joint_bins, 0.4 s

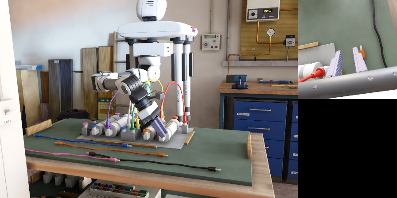R joints 29 87 -85 82 -69 71 -41, 801 244 102, -8 54 -84, 100 3 -8, 26. Torso joints 671. Base. Camera 1785 527 429, -93 -32 -18, -32 95 -2

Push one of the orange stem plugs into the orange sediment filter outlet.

157 95 136 132 130 101 95 61 128 128 128 128
